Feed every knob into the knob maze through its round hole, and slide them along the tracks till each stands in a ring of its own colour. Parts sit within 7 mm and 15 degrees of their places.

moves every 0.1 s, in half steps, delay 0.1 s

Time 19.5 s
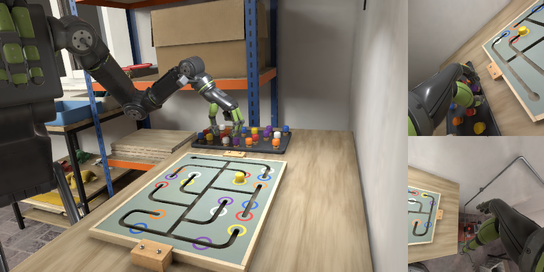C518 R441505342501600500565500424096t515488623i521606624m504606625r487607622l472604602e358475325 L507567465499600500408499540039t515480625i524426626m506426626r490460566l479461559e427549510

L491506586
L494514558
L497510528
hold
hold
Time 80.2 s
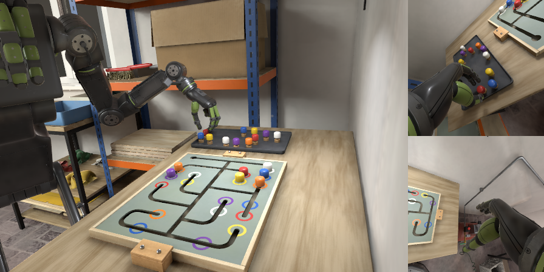C518 R441505342501600500565500424096t515488623i521606624m504606625r487607622l472604602e358475325 L492573493499600500408499540019t515471624i524437625m506437625r490460566l478460559e403554508

L497508500t500502500i500501500m501500500
Lt501496498i500501499m500502498r500500499
Lt501490497i499503498m500503498r500500497l501500498
L499494498t502487496i499505498m499505498
L499478498t501489497r500500497l501499497
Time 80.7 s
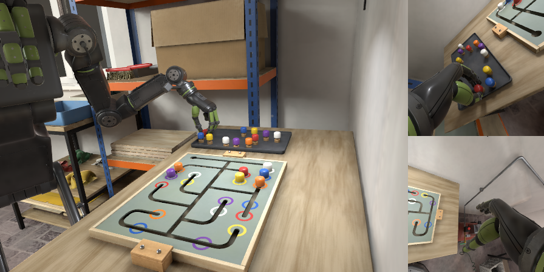C518 R441505342501600500565500424096t515488623i521606624m504606625r487607622l472604602e358475325 L491575493499600500408499540015t515469624i524439625m506439625r490460564l479460558e402554507

L498456494i499506498m500506498r500500497
L493444472l500500498
L487444444i499506499r500500497l500500498
L484462418l500500498
L483482404
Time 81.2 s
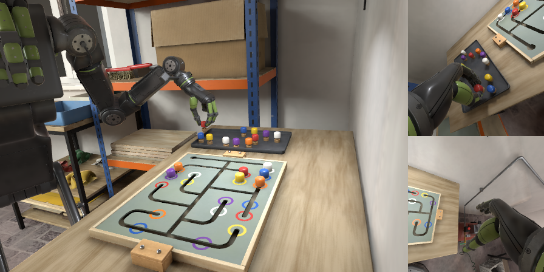C518 R441505342501600500565500424096t515488623i521606624m504606625r487607622l472604602e358475325 L490563485499600501408499540014t515469624i524440625m506439625r490460560l479460554e407554508

L482494400r500499497l500499498
L479498399e522520460
L479500399e523522454
L479502399r500499499l500499498
L482512402
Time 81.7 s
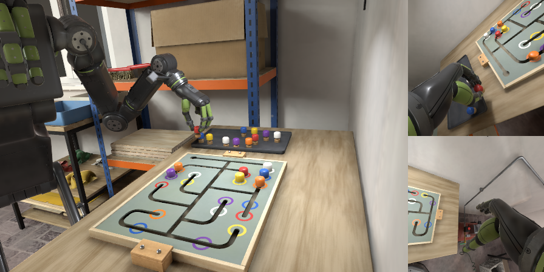C518 R441505342501600500565500424096t515488623i521606624m504606625r487607622l472604602e358475325 L486563458499600501408499540014t515469624i524440625m506439625r490459557l478459552e413559498

L484524411
L487534441r499498499
L492534471
L495522491
hold
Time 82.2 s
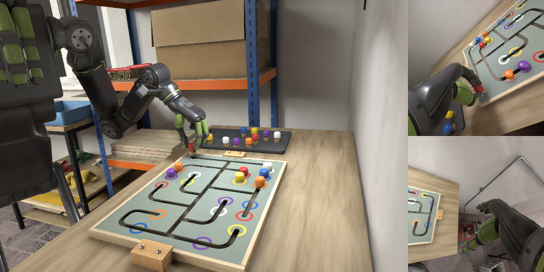C518 R441505341501600500565500424096t515488623i521606624m504606625r487607622l472604602e358475325 L483570441499600501408499540014t515469624i524440625m507439625r490457556l478458550e412562491

hold
hold
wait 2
L497498502
hold
hold
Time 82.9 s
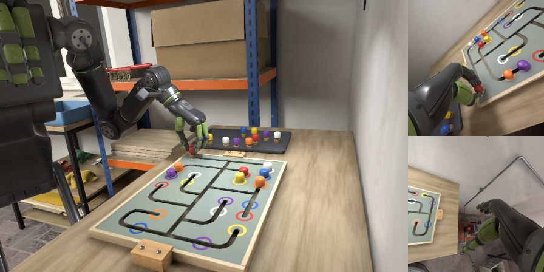C518 R441505341501600500565500424096t515488623i521606624m504606625r487607622l472604602e358475325 L483571441499600500408499540014t515469624i524440625m507439625r489457556l478458550e411562491

hold
L497498500
L497500500
L497506500
L497512500
L497514500
L500514500
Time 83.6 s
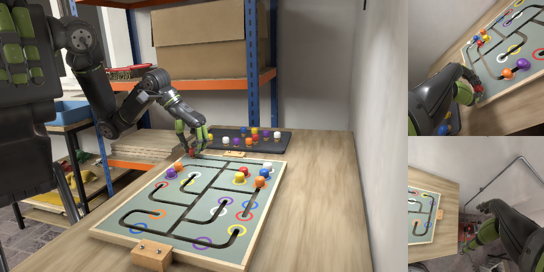C518 R441505341501600500565500424096t515488623i521606624m504606625r487607622l472604602e358475325 L483573441499600500408499540014t515469624i524440625m507439625r489457556l478458550e410562492

L512508496
L524500489
L542496482
L556496477
L562496472t500490497
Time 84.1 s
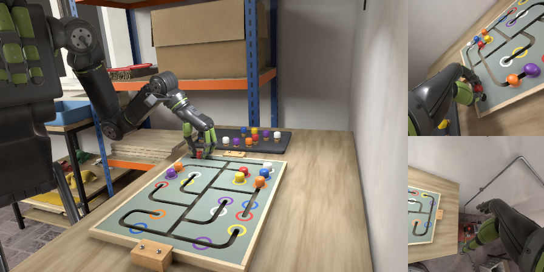C518 R441505341501600500565500424096t515488623i521606624m504606625r487607622l472604602e358475325 L492575438499600500408499540014t515469624i524440625m506439625r489457556l478458550e418562488

L563496471
L562496472
L556496474
L540496484
L522498486
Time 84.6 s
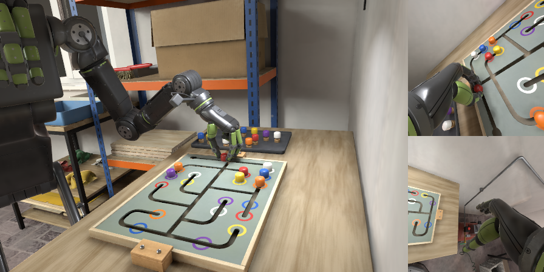C518 R441505341501600500565500424096t515488623i521606624m504606625r487607622l472604602e358475325 L507575431499600501408499540014t515469624i524440625m506439625r489457556l478458550e430561482

L497498474
L479496458
L470496442
L468496433
L469498431
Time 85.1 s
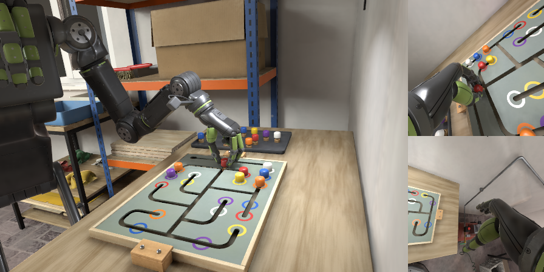C518 R441505341501600500565500424096t515488623i521606624m504606625r487607622l472604602e358475325 L504575419499600501408499540014t515469624i524440625m506439625r489457556l478458550e432561473

L470498432
L469498435
L469496435
L471496437
L473498443e511494479
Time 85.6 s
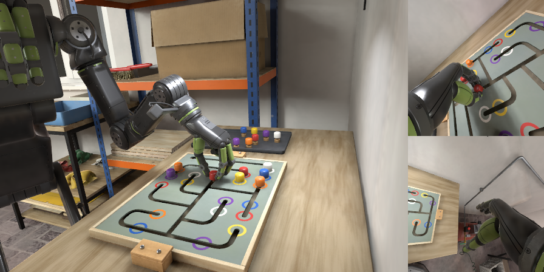C518 R441505341501600500565500424096t515488623i521606624m504606625r487607622l472604602e358475325 L496575401499600501408499540014t515469624i524440625m507439625r489457556l478458550e431562461

L479498460e515492493
L495498481
L520498484
L544496478
L560496473
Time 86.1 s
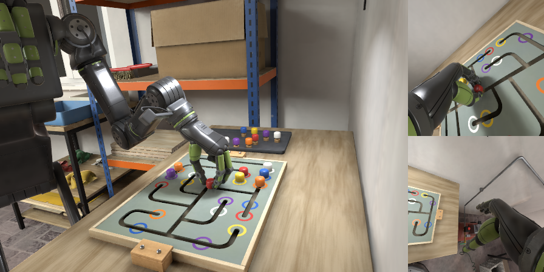C518 R441505342501600500565500424096t515488623i521606624m504606625r487607622l472604602e358475325 L497575393499600501408499540014t515469624i524440625m507439625r489457556l478458550e434561459

L566498471
L566496471
L563496473
L554496478
L542496482
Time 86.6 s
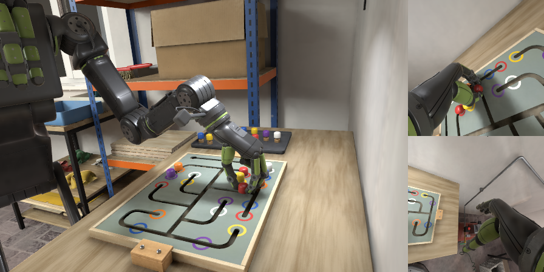C518 R441505341501600500565500424096t515488623i521606624m504606625r487607622l472604602e358475325 L516575385499600501408499540014t515469624i524440625m507439625r489457556l478458550e447552448

L518496481
L496496475
L479498458
L473496443
L468496436e504486469
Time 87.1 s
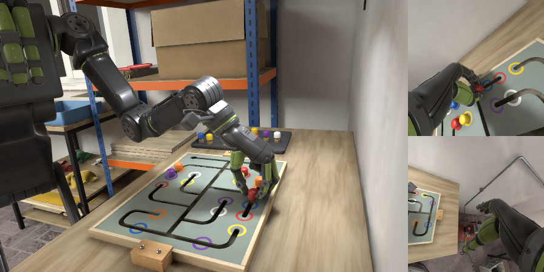C518 R441505342501600500565500424096t515488623i521606624m504606625r487607622l472604602e358475325 L516575376499600501408499540014t514469624i524440625m506439625r489457556l478458550e447550441

L470496439e511484476
L479498453e512484483
L483498465e511486489
L490496485e509490495
hold
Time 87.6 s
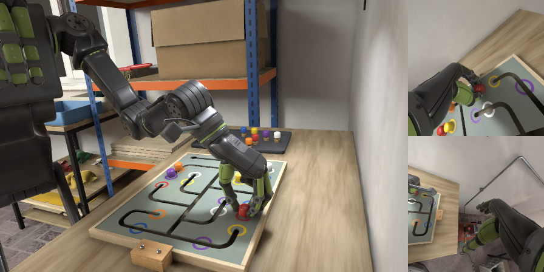C518 R441505341501600500565500424096t515488623i521606624m504606625r487607622l472604602e358475325 L511575364500600501408499540014t514469624i524440625m507439625r489457556l478458550e450546437

hold
hold
L497496500t500495499i500503499m500503499
L497492500t501500500i500501500m500501500
L497474500t500502500i500498500m500498500
L499456508t500504500i500495500m500496500
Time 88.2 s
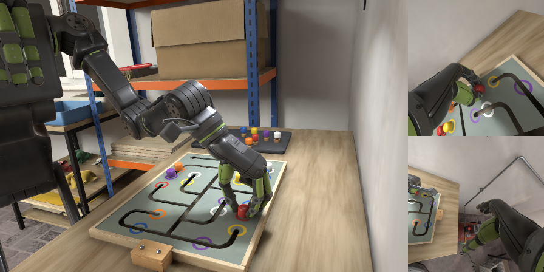C518 R441505341501600500565500424096t515488623i521606624m504606625r487607622l472604602e358475325 L511574365499600501408499540015t514470624i524440625m507439625r489457556l478458550e450546437

L508456542t500510500i500486500m500488500r500501502l500501501
L515470577t500509500i500488500r501503503l501502505
L519486599r500501505l500502504
L519494605r500501503l501502506
L519496605r500499505
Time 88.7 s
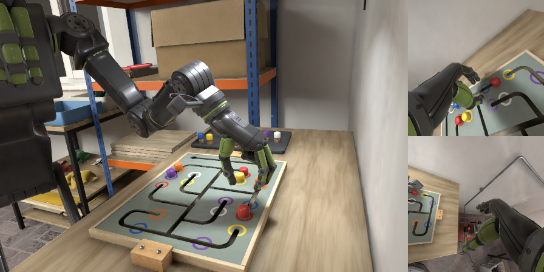C518 R441505341501600500565500424096t515488623i521606624m504606625r487607622l472604602e358475325 L514566381500600500408500540038t514480624i524426625m507427625r490459560l478460555e453549451

L520498606l501501504
L520498604
L520498604r500500502
L519496605
L519498605r500501501
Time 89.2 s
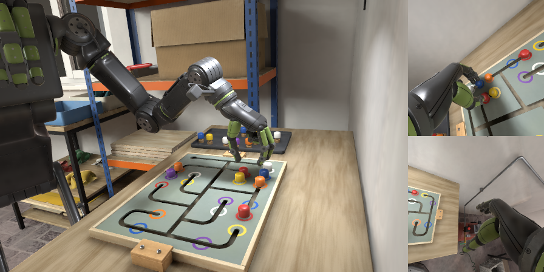C518 R441505341501600500565500424096t515488623i521606624m504606625r487607622l472604602e358475325 L520567410499600500408499540039t514480624i524426625m507426625r490459565l479461559e452550473

L519498605r500501501
L519498602
L520496604
L519498605
L519498605
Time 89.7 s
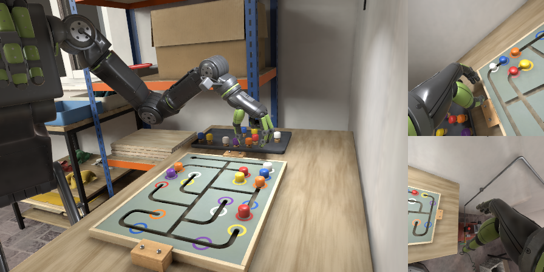C518 R441505341501600500565500424096t515488623i521606624m504606625r487607622l472604602e358475325 L526567438499600500408499540039t514480624i524426625m507426625r490460566l479461559e448548491

L519498605
L519496602
L518498598
L514506576
L508512549
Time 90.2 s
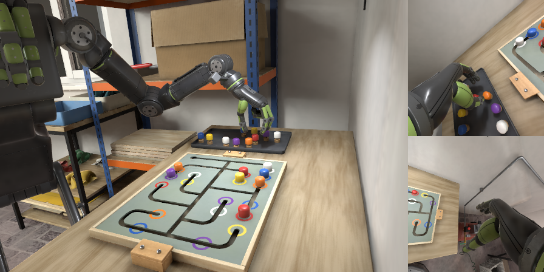C518 R441505342501600500565500424096t515488623i521606624m504606625r487607622l472604602e358475325 L531567465499600500408499540039t514480624i524426625m507426625r490460566l479461559e445545502

L501510524
L499502508
hold
hold
hold
L497512500t501495501i500506500m500506500
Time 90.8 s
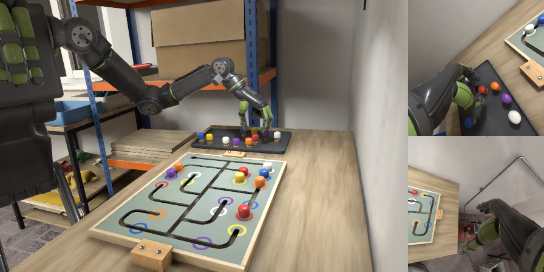C518 R441505341501600500565500424096t515488623i521606624m504606625r487607622l472604602e358475325 L532569470499600500408499540039t514480624i524426625m507426625r490460566l479461559e444545503

L497526500t501489501i500512500m500512500
L496528498t500489500i500512500m500512500
L497518500i500506500m500506500
L497508500t500496500i500504500m500504500
Lt500499499i499502499m500502499
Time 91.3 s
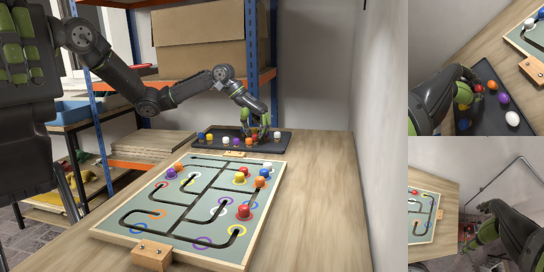C518 R441505341501600500565500424096t515488623i521606624m504606625r487607622l472604602e358475325 L532575469499600500408499540017t515470624i524438626m507438626r490460566l479461559e442546502

Lt501494498i499505498m499504498r500500499l500499499
L498494501t502489497i499506498m499505498r500500497l501500497
L498474501t502488496
L493452498t501488496i499506498m500505498r500500497l501500497
L469440483t501488497i499508498r500500497l501500497
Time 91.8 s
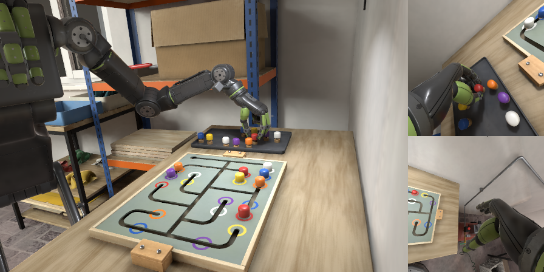C518 R441505341501600500565500424096t515488623i521606624m504606625r487607622l472604602e358475325 L532572469499600501408499540014t515469624i524438625m506440625r490460563l479461557e443545503

L440444468t501489497
L417464456r500500497l500500498
L408486450
L402496447r500499497l500499498
L402498447
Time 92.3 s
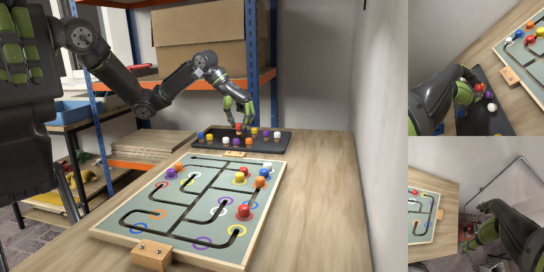C518 R441505341501600500565500424096t515488623i521606624m504606625r487607622l472604602e358475325 L514562459500600501408500540014t515469624i525439626m506440625r490460559l479461553e434550503

L402500447
L405504447r499499499l500499499
L406512449
L415522453
L441534467r500499499l500499499
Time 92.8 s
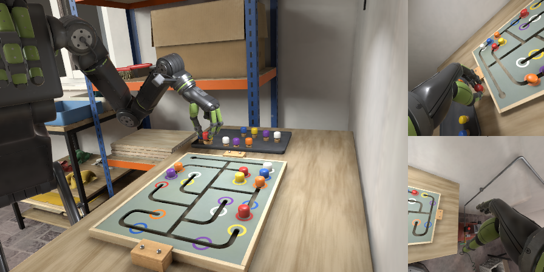C518 R441505341501600500565500424096t515488623i521606624m504606625r487607622l472604602e358475325 L491564446500600501408499540014t515469624i525439626m506440625r490458557l479459552e424555501

L468536482
L486524495
L494508499
hold
hold
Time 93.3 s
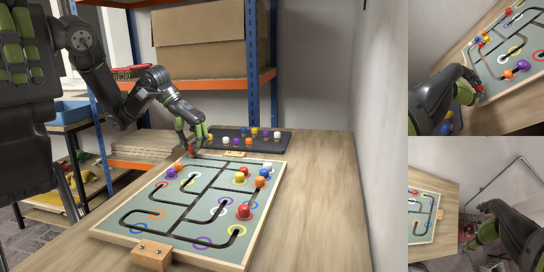C518 R441505342501600500565500424096t515488623i521606624m504606625r487607622l472604602e358475325 L483571441499600500408499540014t515469624i525439626m506440625r490458556l478458551e415557501

L501498502
L502502503
L501508502
L498512501
L497514500
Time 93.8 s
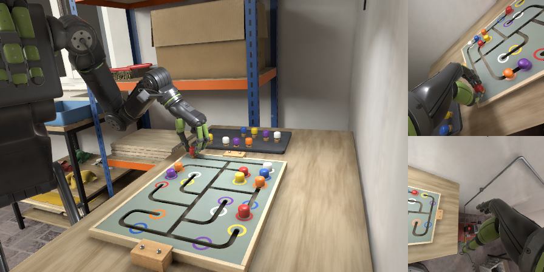C518 R441505342501600500565500424096t515488623i521606624m504606625r487607622l472604602e358475325 L483573442499600500408499540014t515469624i525439626m506440625r490458556l478458551e414557501

L499512498
L509506495
L521500491
L539496482
L553498476
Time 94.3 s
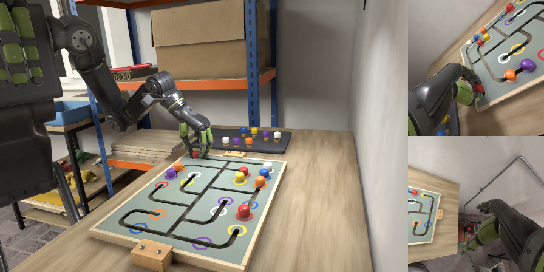C518 R441505342501600500565500424096t515488623i521606624m504606625r487607622l472604602e358475325 L487575440499600500408499540014t515469624i525439626m506440625r490458556l478458551e416558500

L560498473
L560496473i498508497m500504499r500499499
L560496473
L556496474
L542496479
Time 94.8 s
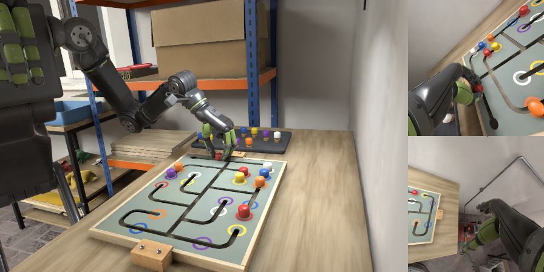C518 R441505341501600500565500424096t515488623i521606624m504606625r487607622l472604602e358475325 L503575433499600501408499540014t515469624i524439625m506440625r490457556l478458550e431557492

L527496486
L504498479
L487496467
L475498451
L470496439
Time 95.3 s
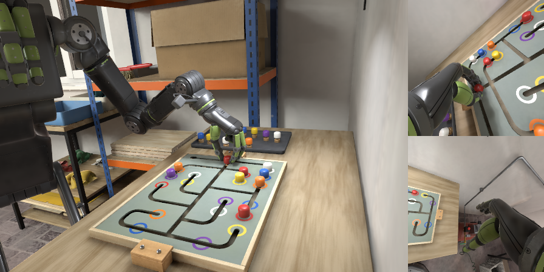C518 R441505342501600500565500424096t515488623i521606624m504606625r487607622l472604602e358475325 L506575425499600501408499540014t515469624i524439625m506440625r490457556l478458550e436557484

L469496435
L469498435
L469498435
L469496435
L471496437
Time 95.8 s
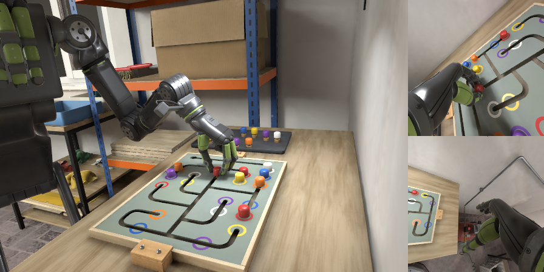C518 R441505341501600500565500424096t515488623i521606624m504606625r487607622l472604602e358475325 L499575407499600501408499540014t515469624i524439625m506440625r490457556l478458550e436560472

L468498436
L468498436
L469496435
L472498435
L471498437
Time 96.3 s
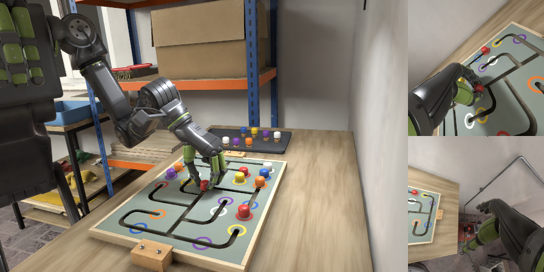C518 R441505341501600500565500424096t515488623i521606624m504606625r487607622l472604602e358475325 L491575389499600501408499540014t515469624i524439625m506440625r490457556l478458550e435560458

L470496439e513490465
L471496444e519488472
L481498459e516490478
L485498474e510494487
L476496496
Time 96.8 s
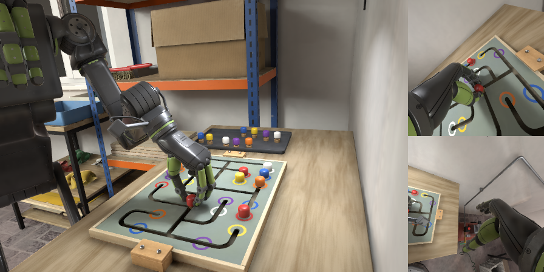C518 R441505341501600500565500424096t515488623i521606624m504606625r487607622l472604602e358475325 L486575377500600501408499540014t515469624i524439625m506440625r490457556l478458550e438558452

L461496515
L446498525e481512528
L435498528e483512534
L432498530
L434498529
